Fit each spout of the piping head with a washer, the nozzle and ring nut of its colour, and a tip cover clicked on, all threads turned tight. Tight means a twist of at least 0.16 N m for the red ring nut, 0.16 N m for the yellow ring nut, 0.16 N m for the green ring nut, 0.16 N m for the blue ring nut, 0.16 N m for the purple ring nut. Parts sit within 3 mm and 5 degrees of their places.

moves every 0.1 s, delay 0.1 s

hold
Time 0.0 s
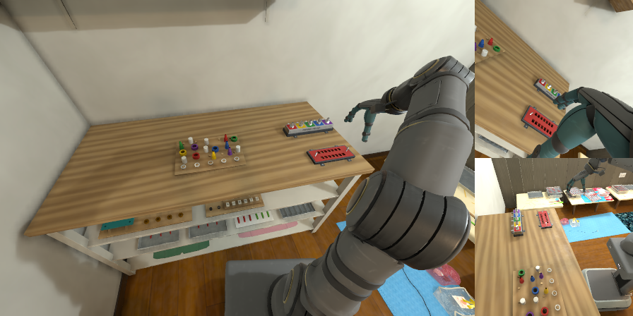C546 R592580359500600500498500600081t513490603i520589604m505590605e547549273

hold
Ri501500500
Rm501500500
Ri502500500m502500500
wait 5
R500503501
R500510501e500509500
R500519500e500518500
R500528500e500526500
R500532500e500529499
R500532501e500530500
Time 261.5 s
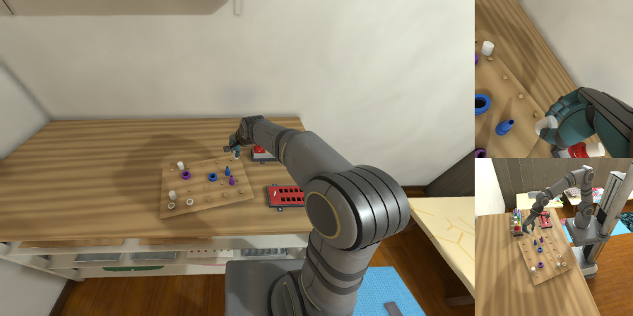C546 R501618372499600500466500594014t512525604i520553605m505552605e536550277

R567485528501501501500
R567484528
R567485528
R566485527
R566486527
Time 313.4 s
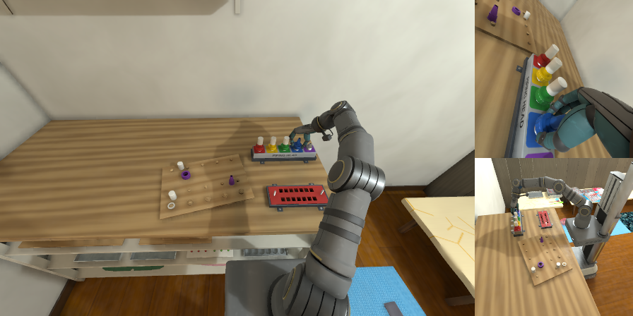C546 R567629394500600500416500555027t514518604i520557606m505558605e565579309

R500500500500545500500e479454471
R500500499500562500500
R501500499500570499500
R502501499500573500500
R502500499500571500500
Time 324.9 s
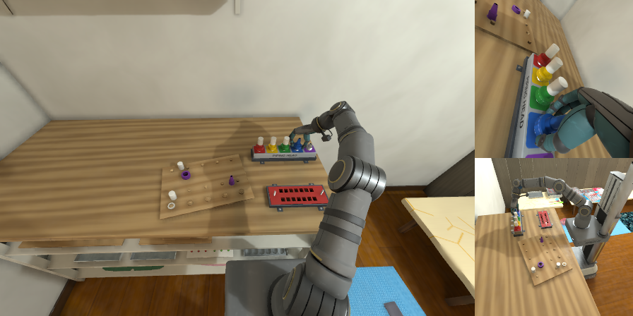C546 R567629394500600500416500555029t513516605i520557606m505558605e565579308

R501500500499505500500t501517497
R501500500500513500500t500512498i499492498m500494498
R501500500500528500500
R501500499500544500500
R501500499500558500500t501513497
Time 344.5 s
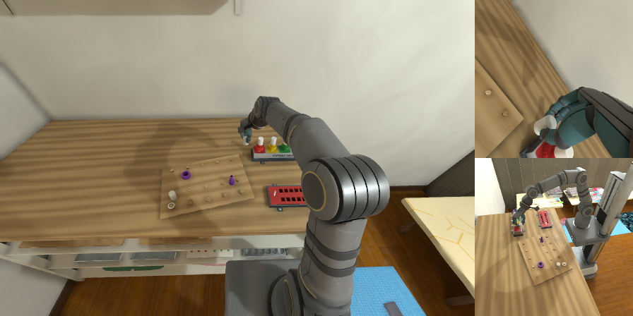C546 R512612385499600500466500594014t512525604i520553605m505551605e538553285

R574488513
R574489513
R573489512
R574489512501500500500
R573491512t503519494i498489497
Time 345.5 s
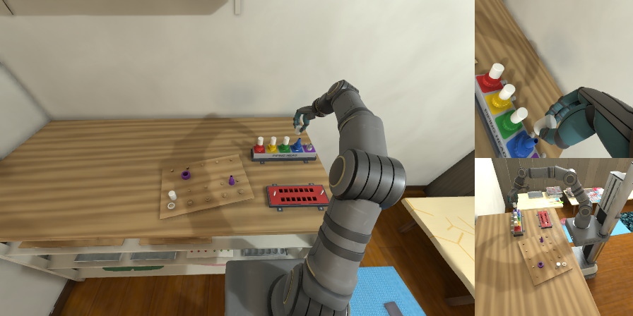C546 R564607394498600501466499594014t513525604i519553606m505551605e554561295

R505514501500500500500
hold
R500503500
hold
hold
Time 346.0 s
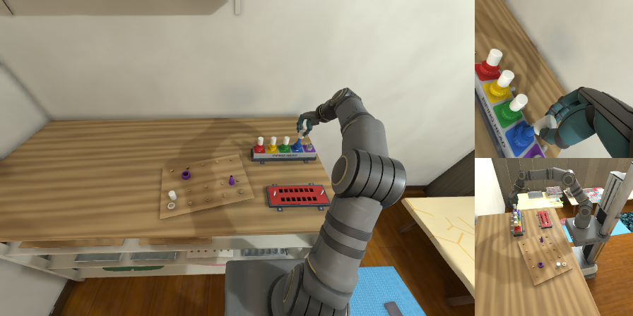C546 R568612394497600501467498594014t513525604i519553606m505551605e556562296

hold
hold
Rt502519493i499488496m500492497
hold
R499500500
hold
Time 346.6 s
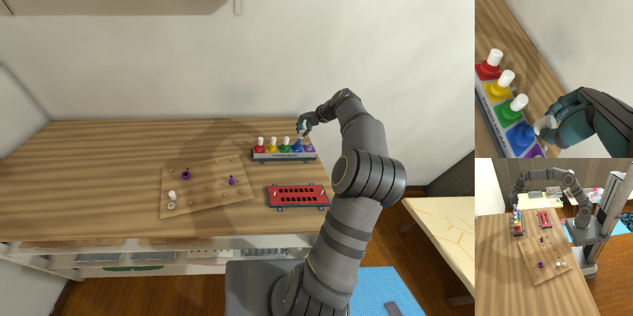C546 R568612394497600501467499594014t513525604i520553606m505551605e556562296

hold
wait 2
R501503501
R501507501
R502512501
R501515500501500501500
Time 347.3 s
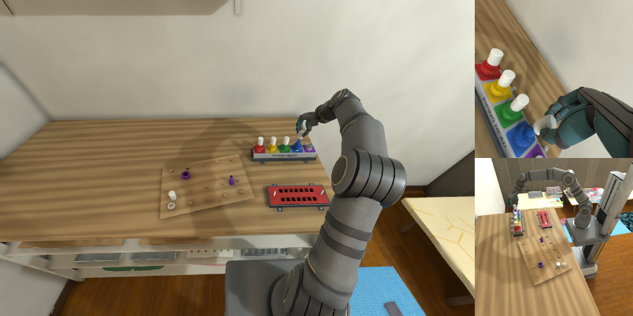C546 R568613394497600501467499594014t513525604i521553606m505551605e556562296

R501515500
R500515500
R500512500
R500510500
hold
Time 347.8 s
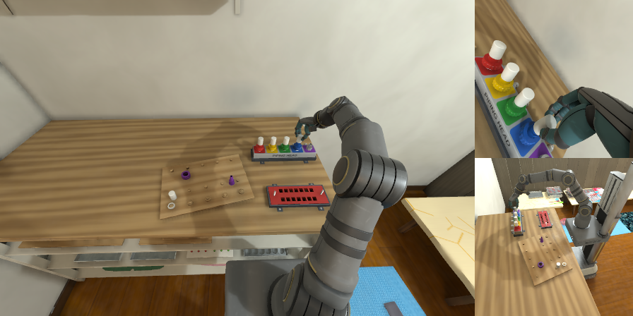C546 R568618394496600501467497594014t513525604i521553606m505551605e557562296

hold
hold
hold
R500500500500499500500t502514496i498491497m500494498
Rt501505499i499497499m500498499
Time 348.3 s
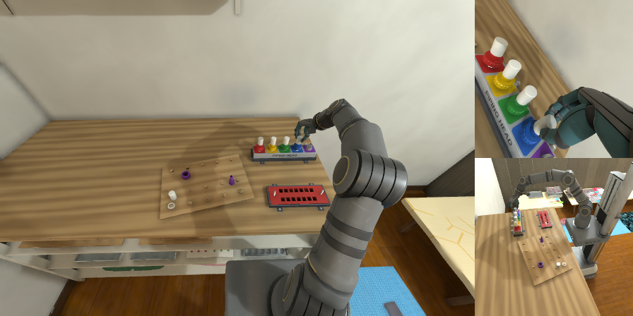C546 R568620394496600502467497594014t513525604i521553606m505551605e557562297

R500498500t500499500i500501500m500501500
R501496500500500500500t500499500i500501500m500502500
R500492500499501498500t500499500i500502500m500502500
R500487500499501496500t500498500i500502500m500502500
R499485499t500495500i500506500m500507500
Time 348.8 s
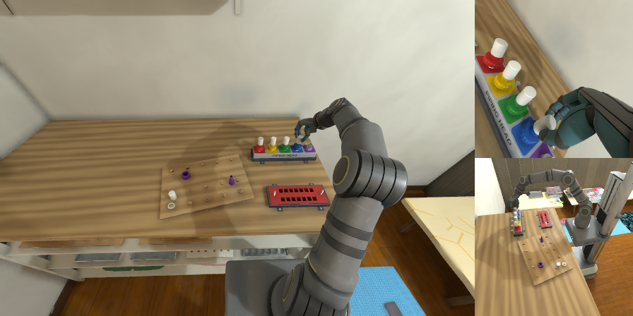C546 R568619394497600501466498594019t513523604i521555606m505553606e557562296

R498485498t500494500m500508500
R499489498499500499500t500496500m500506500
hold
hold
Rt500504500i499495500m500496500
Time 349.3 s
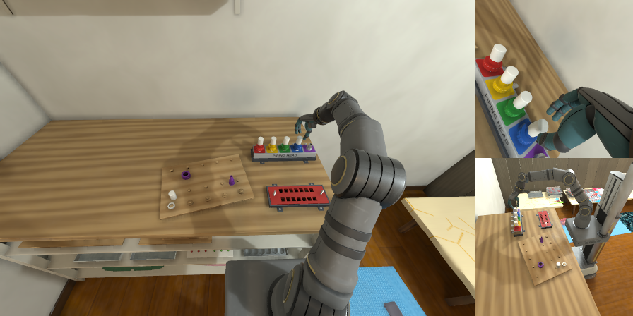C546 R568614394500600500467500594030t513518604i521561606m505561606e555561296

Rt500506500i499493499m500494499
hold
Rt500505500i500494500m500494500
Rt500504500
Rt500504500i500496500m500496500
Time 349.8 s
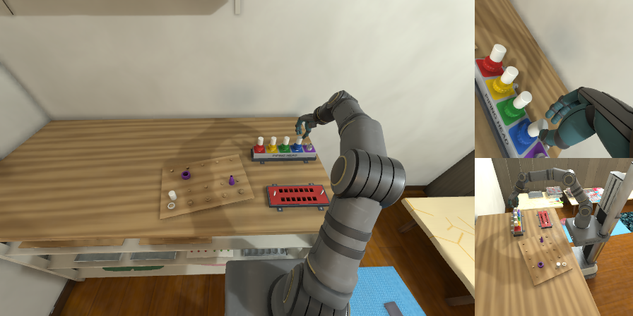C546 R568614394500600500467500594017t513524604i520553605m505554605e555561296

Rt500504500i500494500m500495500
Rt500504500m500495500
Rt500504500
Rt500502499i500498499m500499499
Rt501508497i499495498m500496498
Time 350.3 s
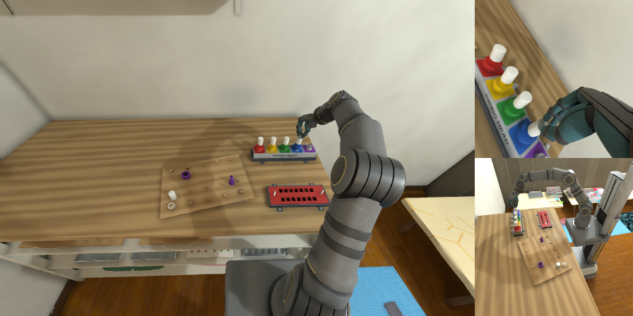C546 R568614394500600500467500594005t513530605i520547606m505548606e555561296

Rt500501500i500499500m500499500
Rt500507498i499497499m500496499
Rt501512496i499495498m500494497
R500500500t502517493i498492497m500492496
R500503500t502514494i499493497
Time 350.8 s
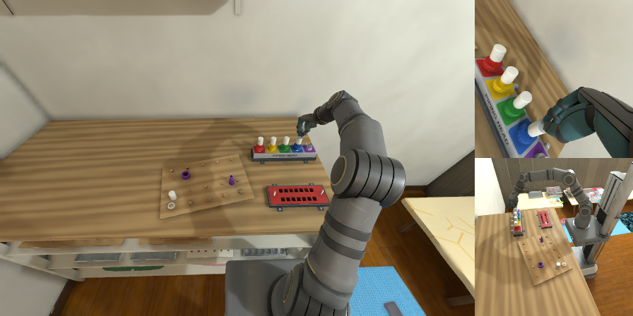C546 R568614394500600500467500594000t513537602i519544604m505543603e555561296

R500506500t499494502i501503501m500504502
R500509500
R500510500m500504502
R500511501
R501514500t500499501
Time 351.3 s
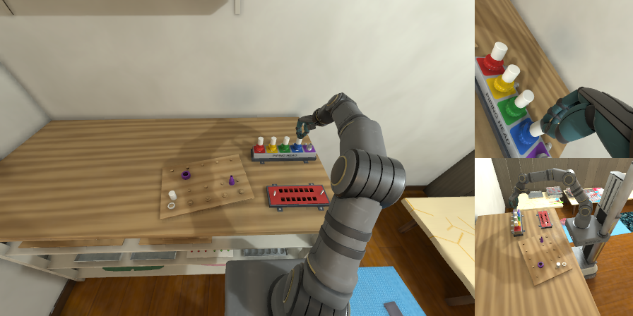C546 R567616394500600500467500594000t513533604i520545605m505546605e555561296

R501514500i500502501
R501514500i500503501m500502501
hold
Ri501505502m500503502
Rt501501500
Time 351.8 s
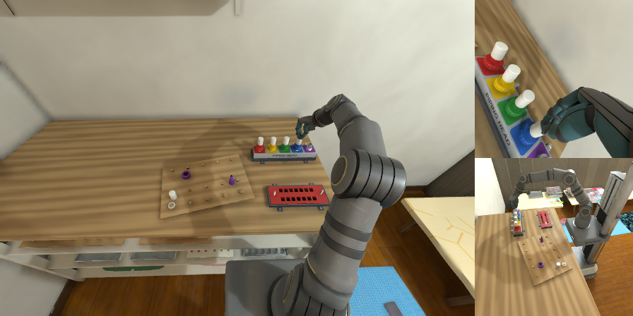C545 R567616395500600501467499594001t512532605i519544604m505545604e556561297

Ri501505502m500504502
Ri501506502
R501512500t502498500i501509502m501506502
R501507500t502497500i501510502m501508502
R502501500
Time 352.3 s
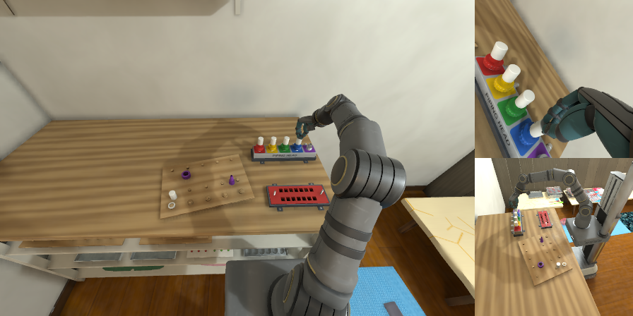C546 R567616395500600501467499594001t512532604i519546605m505547605e556561297

R502496500t501493500i501512502m500510502
R500491500t500496500
R495488498500499500500t499492500i501515500m500512500
R489487495500498500500t499490500i500509499m500512499
R477491488500496500500i500504499m500506499
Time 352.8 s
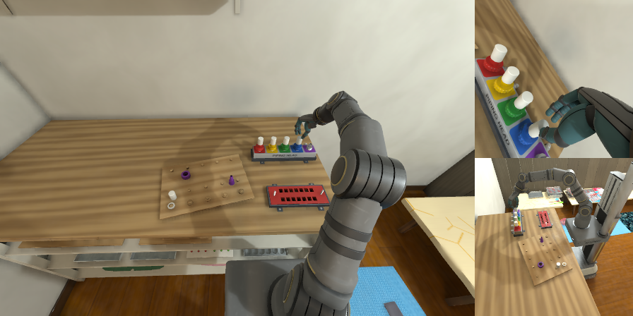C546 R567614393500600500466500594023t513524605i521561606m506559606e555561296

R464497481500494500500i499499500m500501500
R450502473500492500500m500498500
R440506468500491500500i500499500m500498500
R434508464500489500500
R432509463499489500500
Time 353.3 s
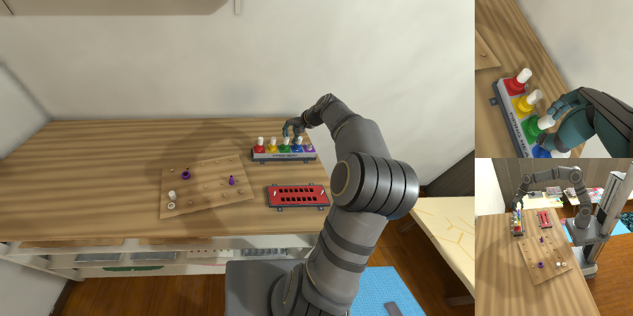C546 R551614385500600501458499591032t513517604i520562606m505562605e550555288

R431509462499488500500
R431509462499488500500
R431509462500488500500
R431509462500488501500
R431509462499489501500
